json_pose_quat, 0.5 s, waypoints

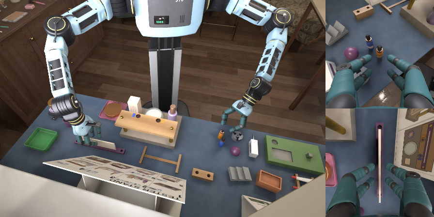R 536 -377 74, 6 17 -98, 95 -32 0, 21, tips 19 -18 131, 19 20 131, -19 20 131, -19 -20 131. L 518 232 56, 37 -55 -74, -83 -56 0, 32, tips 19 23 131, 19 -25 131, -19 -26 131, -19 25 131. Base. Camera 982 -117 792, -63 6 -77, 10 100 0
{"right": {"position": [0.536, -0.377, 0.074], "rotation": [0.051, -0.809, -0.581, -0.071], "gripper": 0.021, "thumb": [0.019, -0.018, 0.131], "index": [0.019, 0.020, 0.131], "middle": [-0.019, 0.020, 0.131], "ring": [-0.019, -0.020, 0.131]}, "left": {"position": [0.518, 0.232, 0.056], "rotation": [0.168, 0.825, -0.437, 0.315], "gripper": 0.032, "thumb": [0.019, 0.023, 0.131], "index": [0.019, -0.025, 0.131], "middle": [-0.019, -0.026, 0.131], "ring": [-0.019, 0.025, 0.131]}, "base": [0.000, 0.000, 0.000]}

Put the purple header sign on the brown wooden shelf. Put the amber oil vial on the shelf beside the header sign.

{"right": {"position": [0.538, -0.370, 0.048], "gripper": 0.002, "thumb": [0.019, -0.006, 0.131], "index": [0.019, 0.011, 0.131], "middle": [-0.019, 0.011, 0.131], "ring": [-0.019, -0.011, 0.131]}, "left": {"position": [0.531, 0.211, 0.039], "rotation": [0.166, 0.826, -0.437, 0.317], "gripper": 0.013, "thumb": [0.019, 0.012, 0.131], "index": [0.019, -0.016, 0.131], "middle": [-0.019, -0.019, 0.131], "ring": [-0.019, 0.014, 0.131]}}
